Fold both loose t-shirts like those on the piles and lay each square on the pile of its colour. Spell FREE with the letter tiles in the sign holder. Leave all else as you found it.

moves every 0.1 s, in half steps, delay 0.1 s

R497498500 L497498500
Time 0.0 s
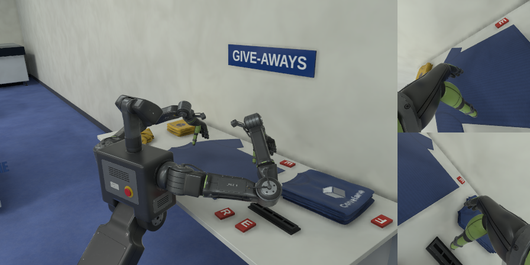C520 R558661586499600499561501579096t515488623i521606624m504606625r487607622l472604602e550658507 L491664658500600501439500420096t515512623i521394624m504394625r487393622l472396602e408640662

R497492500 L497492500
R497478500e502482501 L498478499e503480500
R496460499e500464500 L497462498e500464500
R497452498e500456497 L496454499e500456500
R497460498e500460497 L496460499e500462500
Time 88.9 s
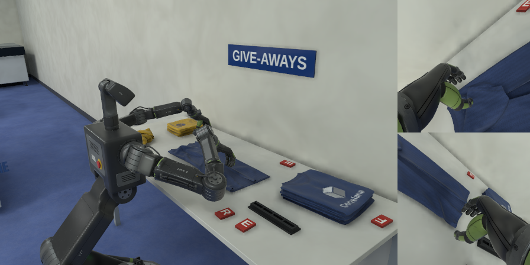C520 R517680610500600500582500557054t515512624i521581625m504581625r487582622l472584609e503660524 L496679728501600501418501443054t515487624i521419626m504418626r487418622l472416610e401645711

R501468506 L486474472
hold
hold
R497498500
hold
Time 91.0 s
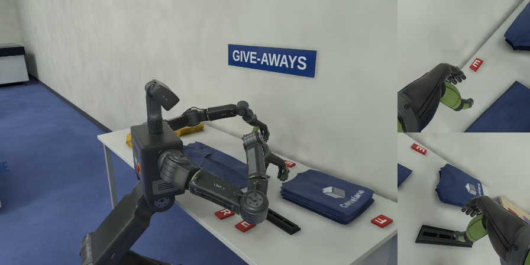C520 R567675562500600501594500534054t515512624i521581625m504582625r487582622l473584609e533657485 L574674676500600501406500467055t515488624i521418626m504418626r487418622l472416610e478643691

hold
hold
hold
hold
hold
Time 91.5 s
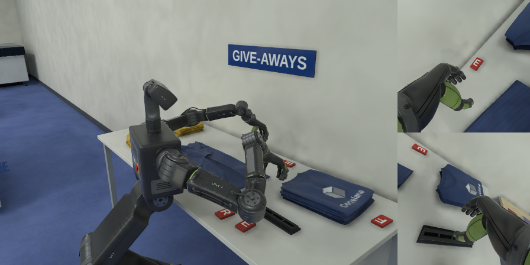C520 R567675563500600500594500534054t515512624i521581625m504582625r487582622l473584609e532658485 L573675677500600500406500467055t515488624i521418626m504418626r487418622l472416610e478643691

hold
hold
L498498499
L499500494497500500500
L499502487493500500500
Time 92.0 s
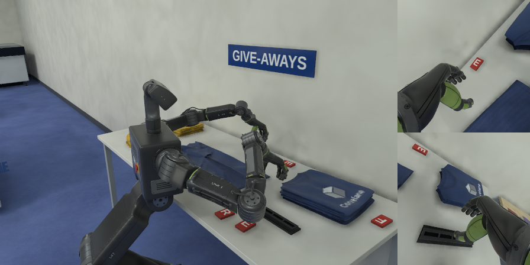C520 R566674563500600500594500534054t515512624i521581625m504582625r487582622l473584609e532658485 L573675677500600500406500467055t515488624i521418626m504418626r487418622l472416610e478643691

L500506480488500499500
L499508472483500500500
L499510464479500502500e505502496
L502510457474500501500e505498496
L501510448469500502500e506506495
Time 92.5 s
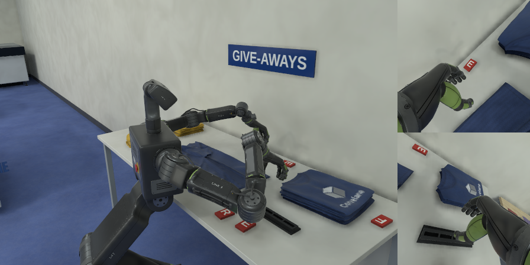C520 R566674563500600500594500534054t515512624i521581625m504582625r487582622l473584609e532658485 L573677670500599488406496467055t515488624i521418626m504418626r487418622l472416610e479645690

L501508441463498503500e508510493
L500506436458496504500e508512493
L498504432452494504500e506514495
L497500426449494505500e502512497
L498494424445492507500e504514495
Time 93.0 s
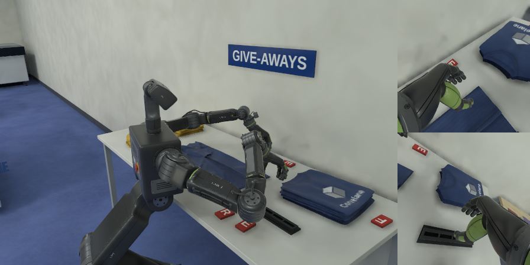C520 R566674563500600500594500534054t515512624i521581625m504582625r487582622l473584609e532658485 L574679653498588453407481468055t515488624i521418626m504418626r487418622l472416610e480647689

L500486423440490511500e509516492
L501478424437488515500e508522489
L502470427433486517500e507520490
L504464434430484521500e507518490
L507458443428482524500e507520490
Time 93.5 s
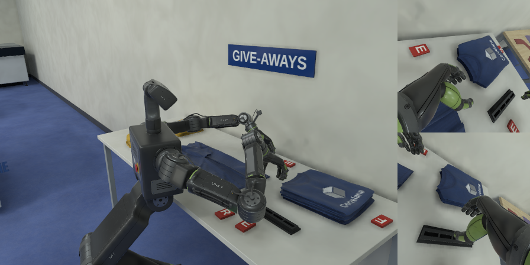C520 R566674563500600500594500534054t515512624i521581625m504582625r487582622l473584609e532658485 L575674630498549413413456477055t515488624i521418626m504418626r487417622l472416610e481651687

L511452451425480527500e505524489
L516452462422478532500e505526489
L522450477421476536500e505524489
L529456491420476541500e507524488
L533458502418476544500e504524488
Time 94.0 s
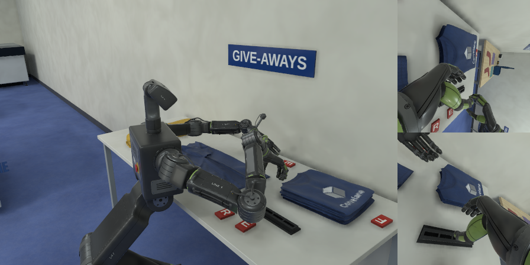C520 R566674563500600500594500534054t515512624i521581625m504582625r487582622l473584609e532658485 L580659618513482402432427504055t515488624i521418626m504418626r487417622l472416610e483657685

L538470516417476548500e505526486
L541482528415476552500e505528486
L545490540417476553500e504524488
L545494550419476552500e502516491
L545492560422474552500e500504497
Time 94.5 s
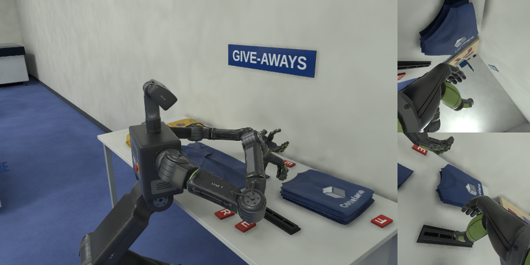C520 R566674563500600500594500534054t515512624i521581625m504582625r487582622l473584609e532658485 L593651625553435446461425553055t515488624i521418626m504418626r487417622l472416610e484663682

L541500565423474555500e499496502
L534514565424474556500e499494504
L528526560426476557500e499494504
L519542551427478558500e499494504
L510552540429480559500
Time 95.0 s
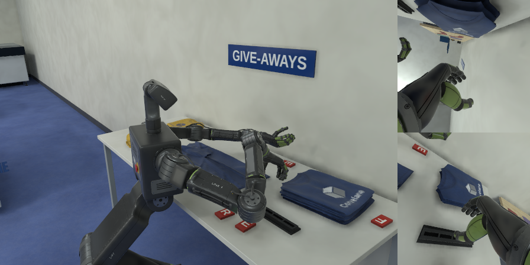C520 R566674563500600500594500534054t515512624i521581625m504582625r487582622l473584609e532658485 L606654644589455507473462589055t515488624i521418626m504418626r487417622l472416610e483663682

L501560528432484559500
L493566517433484557500
L482568507436486560500e498494503
L474566498441486561500e500490503
L471560499449486562500e504482501
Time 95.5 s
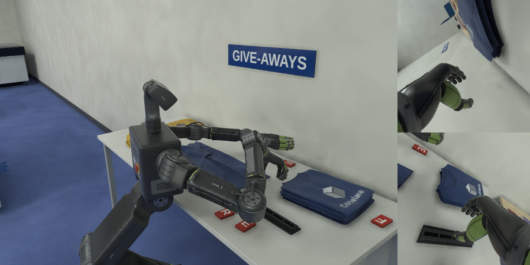C520 R566674563500600500594500534054t515512624i521581625m504582625r487582622l473584609e532658485 L606674652592522531466506594055t515488624i521418626m504418626r487417622l472416610e483661683

L469554502459484562500e508476499
L466542505472486559500
L464532506479490556500
L458522499479494552500
L455512494480496547500e512474494
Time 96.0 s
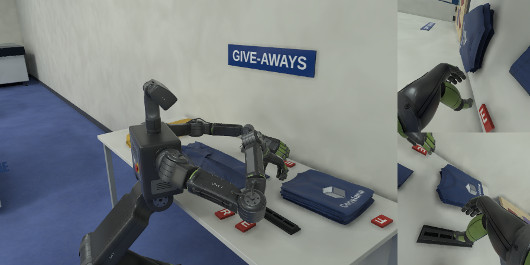C520 R566674563500600500594500534054t515512624i521581625m504582625r487582622l473584609e532658485 L596690652560576525447514584055t515488624i521418626m504418626r487417622l472416610e485656683

L453506490482498544500e512474494
L455498487485498541500e512480491
L455496487486500537500e510482493
L459490488486502532500e508482493
L463488490487502528500e506484495
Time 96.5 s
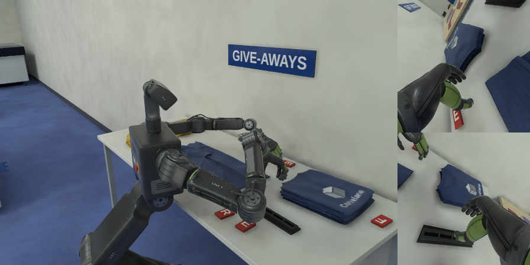C520 R566674563500600500594500534054t515512624i521581625m504582625r487582622l473584609e532658485 L583693649525596512441505581055t515488624i521418626m504418626r487417622l472416610e487650682

L465486487489502525500
L470486490492502521500
L476486492493502517500
L480488493493502512500
L486492495497502508500
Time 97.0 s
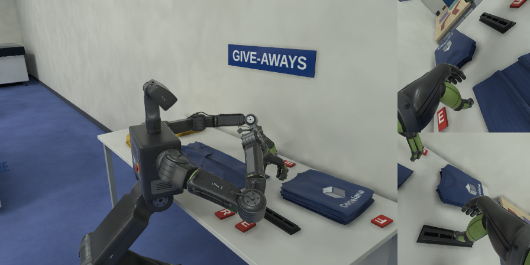C520 R566674563500600500594500534054t515512624i521581625m504582625r487582622l473584609e532658485 L574690645504600502442500581055t515488624i521418626m504418626r487417622l472416610e488647681

L491494498498502503500
L496496499499500502500
hold
L497500500
hold
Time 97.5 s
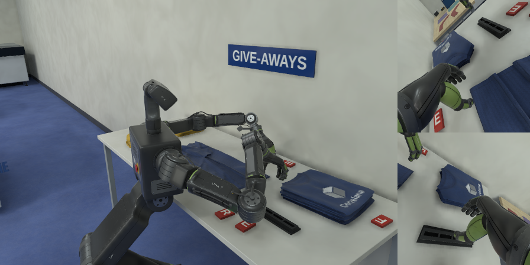C520 R566674563500600500594500534054t515512624i521581625m504582625r487582622l473584609e532658485 L572689645500600500443500582055t515488624i521418626m504418626r487417622l472416610e488646681

hold
hold
hold
L498498503
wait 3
R496498502
R494500505502498501500
R489502512504496505500
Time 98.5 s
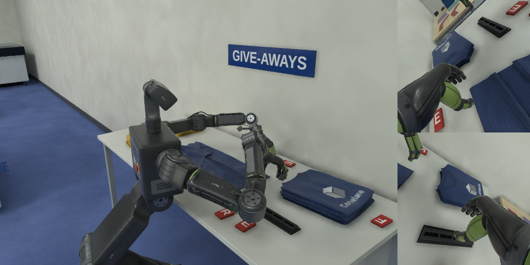C520 R566674563500600500594500534054t515512624i521581625m504582625r487582622l473584609e532658485 L572689645500600500443500582055t515488624i521418626m504418626r487417622l472416610e488647681

R483506520508496509500e500500503
R477510528511494513500e502500504
R470512535513492517500e502504504
R461512543516490522500e504504508
R454510548521490525500e502502507
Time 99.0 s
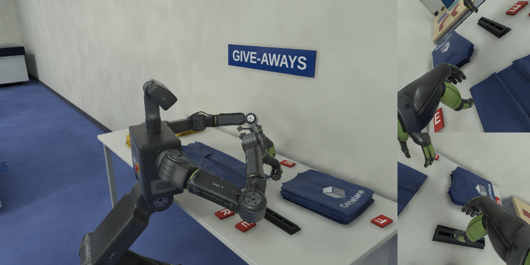C520 R560677570488599509592507540054t515512624i521581625m504582625r487582622l473584609e533658486 L572689645500600500443500582055t515488624i521418626m504418626r487417622l472416610e488647681

R447510553523490529500e502504507
R437508555526490536500e502506507
R429502559526492542500e505508511
R425494562528494546500e505510511
R419486562531496553500e505508511
